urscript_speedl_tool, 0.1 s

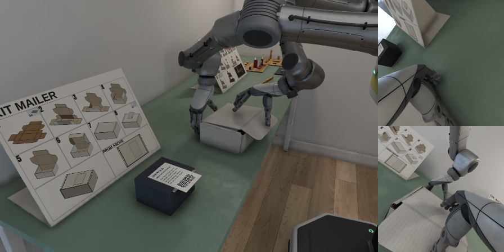R 218 405 894, -22 96 15, -80 -26 54, 104, tips 8 -13 132, 25 111 135, 6 113 135, -11 113 132. L 66 458 967, 38 89 27, 61 -46 65, 98, tips 9 6 134, 25 -108 135, 6 -108 135, -12 -109 131. Base. Camera 1282, 0 45 89, 100 0 0

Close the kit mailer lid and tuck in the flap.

speedl(in_tool([0.003, 0.000, 0.004, 0.00, 0.00, 0.00]), a=5) # right
rq_move(26) # right
set_thumb([0.000, 0.000, 0.000]) # right
set_index([0.000, 0.000, 0.000]) # right
set_middle([0.000, 0.000, 0.000]) # right
set_ring([0.000, 0.000, 0.000]) # right
speedl(in_tool([0.000, 0.000, 0.000, 0.00, 0.00, 0.00]), a=5) # left
rq_move(14) # left
set_thumb([0.000, 0.000, 0.000]) # left
set_index([0.000, 0.000, 0.000]) # left
set_middle([0.000, 0.000, 0.000]) # left
set_ring([0.000, 0.000, 0.000]) # left
set_base([0.000, 0.000, 0.00])
